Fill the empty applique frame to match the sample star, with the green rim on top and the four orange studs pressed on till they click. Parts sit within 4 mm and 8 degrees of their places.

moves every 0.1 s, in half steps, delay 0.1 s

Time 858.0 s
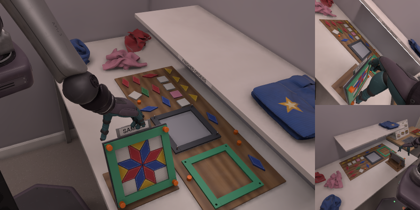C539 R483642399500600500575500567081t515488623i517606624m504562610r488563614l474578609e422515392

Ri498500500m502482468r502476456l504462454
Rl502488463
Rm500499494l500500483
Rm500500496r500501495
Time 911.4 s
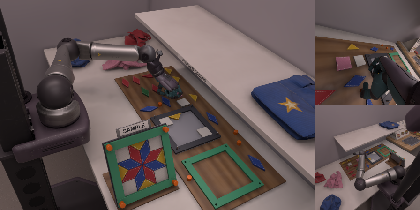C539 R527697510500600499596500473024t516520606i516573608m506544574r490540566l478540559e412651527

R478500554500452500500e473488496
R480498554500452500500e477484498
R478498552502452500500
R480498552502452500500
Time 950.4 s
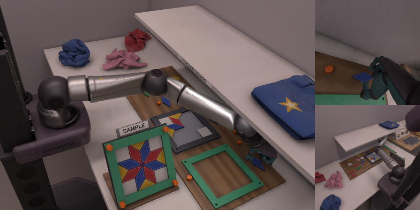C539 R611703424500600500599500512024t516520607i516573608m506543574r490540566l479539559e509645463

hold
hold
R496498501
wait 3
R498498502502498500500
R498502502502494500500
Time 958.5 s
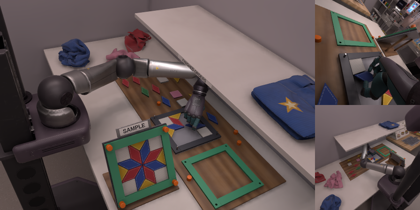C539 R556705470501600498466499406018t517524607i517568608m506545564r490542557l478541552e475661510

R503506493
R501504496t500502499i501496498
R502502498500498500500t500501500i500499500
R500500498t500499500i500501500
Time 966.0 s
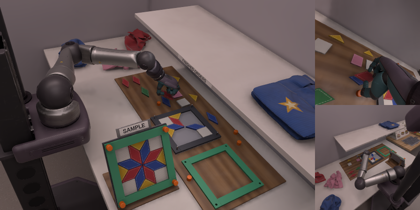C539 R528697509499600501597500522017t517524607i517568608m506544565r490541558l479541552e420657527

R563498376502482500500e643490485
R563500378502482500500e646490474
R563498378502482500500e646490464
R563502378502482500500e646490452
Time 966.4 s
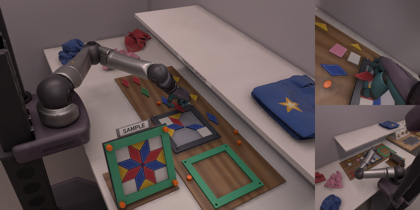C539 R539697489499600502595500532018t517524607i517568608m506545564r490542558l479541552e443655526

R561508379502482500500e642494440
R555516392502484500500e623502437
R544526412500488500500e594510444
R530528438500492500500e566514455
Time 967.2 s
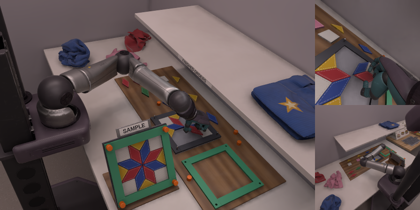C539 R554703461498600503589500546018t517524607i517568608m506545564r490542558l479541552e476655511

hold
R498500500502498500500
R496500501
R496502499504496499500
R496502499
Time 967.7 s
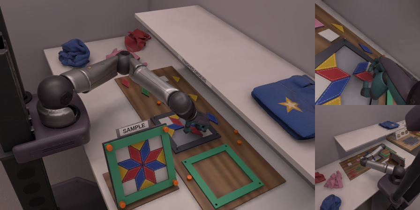C539 R554703461498600503589500546018t517524607i517568608m506545564r490542558l479541552e476655511

R498504498
R498506498
R500508498
R500508498
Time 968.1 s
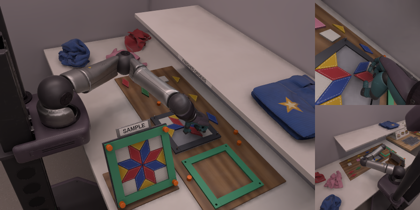C539 R553704461499600504588499547018t517524607i517568608m506545564r490542558l479541552e476656510

R502506500
R502506500500502500500
R502504500
Rt500503499i501496498
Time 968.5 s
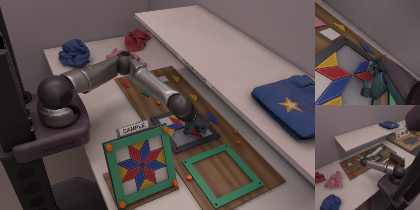C539 R554705461499600504588499547018t517524607i517568608m506545564r490542558l479541552e477656510

Rt500501500i500499500
Rt500499500i500501500
Rt500496500i500503500
Ri500504500
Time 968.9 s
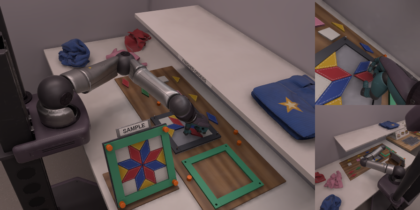C539 R554706461499600504588499547018t517524607i517569608m506545564r490542558l479541552e476656510

Rt500498500m500499504r500499502l500499502
Rm500500506r500499504
R500494498i499501499m500500506l500499505
R500486500i499501499m500500506
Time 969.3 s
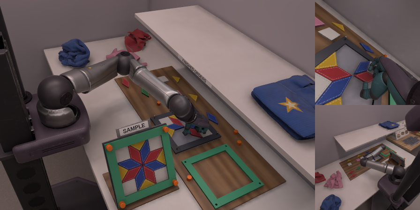C539 R554706461499600504588499547023t517520607i517572608m506544567r490541560l478540554e476656510

R501470506r500500502l501499504e498490502
R501456516m500499503r500500502e493482507
R503456544r500500502e477484518
R508464574r500500502l500500501e460484529
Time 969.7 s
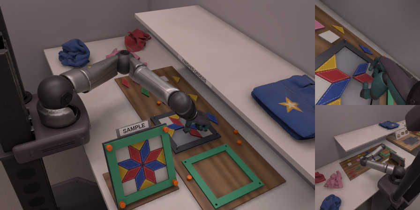C539 R554701463499600504588499547023t517521607i516573607m506544574r490541563l479539558e475653512

R513478603498498498500r500500502e445494535
R514490621r500500502e435498539
R513496632498498498500e431504538
R514498634498498498500e438508530
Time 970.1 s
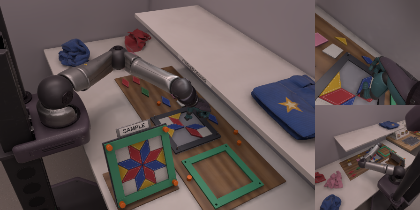C539 R556697477499600503588500547023t517521607i516573607m506543574r490540565l478539559e468652516

R516498635498498498500e443508525
R516500633498498498500e453506520
R516504633498498498500e462508514
R514510625e469510511
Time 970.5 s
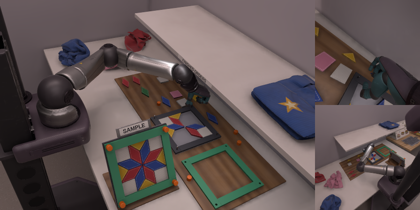C539 R559697501499600502588500548023t517521607i516573607m506543574r490540566l478539559e458653521

R512520608e475512508
R508528584500498498500e483514505
R504526552e490514502
R502520524e498516498
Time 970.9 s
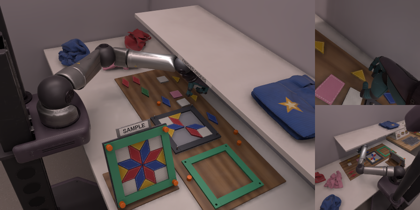C539 R561701522500600500587500549023t517521607i516573607m506543574r490540566l478539559e453656523

R501510506500500500500e502510498
Re498502500
hold
hold
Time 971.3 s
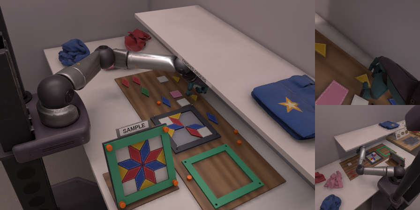C539 R562703524500600500587500549023t517521607i516573607m506543574r490540566l478539559e453657523

hold
hold
R500502498
R500506498
R500516498
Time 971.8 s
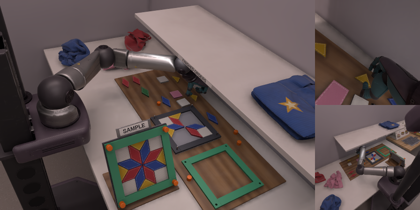C539 R562703524500600500587500549023t517521607i516573607m506543574r490540566l478539559e453657523

R499522496
R499522496
R500516498
hold
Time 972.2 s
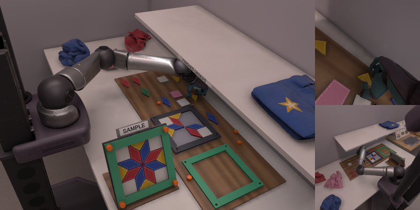C539 R562706524500600500587500549023t517521607i516573607m506543574r490540566l478539559e453658523

hold
hold
hold
Rt500505499i500495500
hold
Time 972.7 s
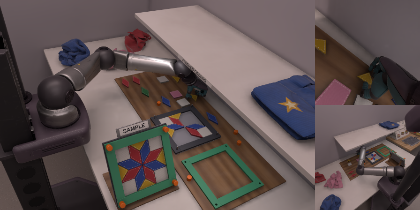C539 R562708524500600500587500549022t517521607i517572608m506543574r490540566l478539559e453658522

hold
Rt500502500i500495500
Rt499499500i500498500
Rt500501499i501496498m500500498r500500498l501501498
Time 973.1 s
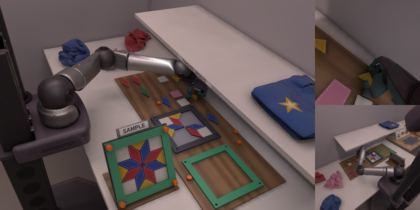C539 R562708524500600500587500549017t517524607i517568608m506543574r490540566l478539559e453658522

R499496496t500502499m500500497r500500497
R499488496t501505499i501496499m500500497l501500497
R497472496500502500500m500500497r500500497l500500498e500496500
R495454497500504500500m500500497r500500497l500500498
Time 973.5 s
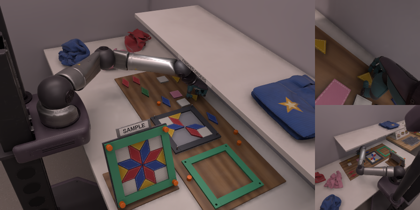C539 R562706524500600500587500549017t517524607i517568608m506543571r490540563l479539556e453658523

R489446494500512500500i500495498m500500497l500500498
R482450489500522500500m500500497r500500497l501501498
R473464484500534500500
R466480479500542500500t500504498m500500497r500501498l500501498e448504515
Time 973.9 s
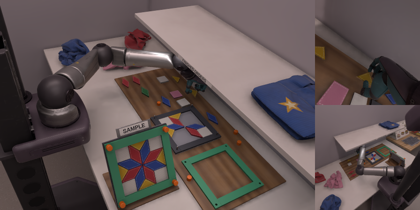C539 R560699523500600500591500542017t517524607i517568608m506543567r490540560l479540554e451655524

R464492478500546498500e447520511
R462498476500548500500
R462498476500548500500m500501499r500501499
R460498476500548500500
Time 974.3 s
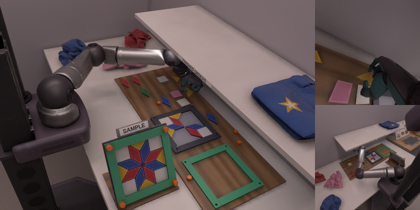C539 R553697519500600500599500512017t517524607i517568608m506544565r490541558l478541553e440657526

R460498476500548500500e452522504
R462498478500550500500e458526501
R462498478500550500500
R462498478500550500500
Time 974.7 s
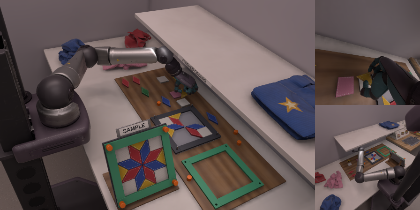C539 R547697516500600501599500487017t517524607i517568608m506544564r490542558l478541553e433660527

R460498476500548500500
R460498476500548500500e475520498
R462500476498548500500e481520497
R462500476498550500500e485520496
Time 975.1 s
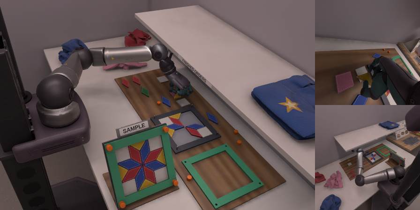C539 R539697512501600500590500456017t517524607i517568608m506544564r490542558l478541553e426663526

R462498478500550500500e487516496
R460498478500550500500e487516496
R460498478500548500500e491512497
R462500476500548502500e496508499
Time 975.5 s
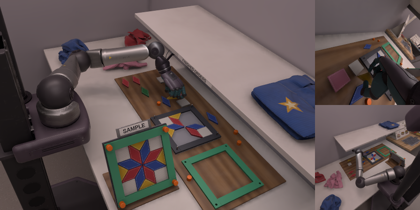C539 R533697508501600500573499432017t517524607i517568608m506544564r490542558l478541553e424666526

R462498476500548502500e496506499
R462498476500550502500
R460498476500550500500
R462500476500550500500
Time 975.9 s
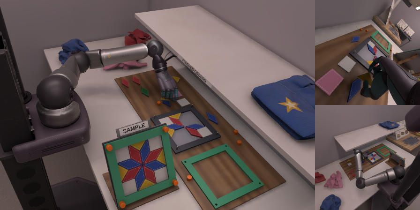C539 R526697504501600500550500413017t517524607i517568608m506544564r490542558l478541553e424667526

R460500478500548500500e504502499
R462500478500548502500e506504499
R462498478500548502500
R462498476500548502500
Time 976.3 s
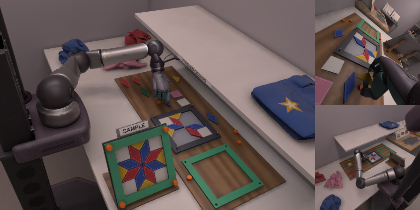C539 R520697501501600500527500404017t517524607i517568608m506544564r490542558l478541553e424667525

R460498476500550500500e501466508
R460498476500550500500e500442512
R460498476500548500500e496428513
R462500476500548502500e504418512
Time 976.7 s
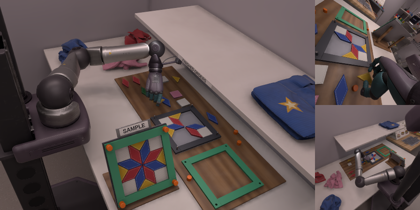C539 R514697498501600500497500400017t517524607i517568608m506544564r490542558l478541553e424662526

R462506476500548502500e503428508
R462518478500548500500e509440505
R466530479500542500500e511452502
R471544482500536500500e510472500
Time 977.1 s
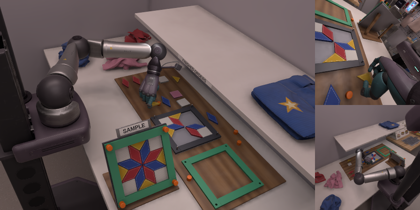C539 R507699494500600500470500405017t517524607i517568608m506544564r490542558l478541553e425650528

R480544487500524500500
R489538492500514500500
R495526495
R498514498
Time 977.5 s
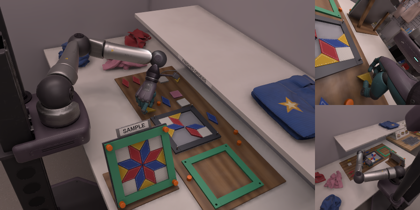C539 R504707492500600500456500410017t517524607i517568608m506544564r490542558l478541553e426647528

hold
hold
R500500498
hold
hold
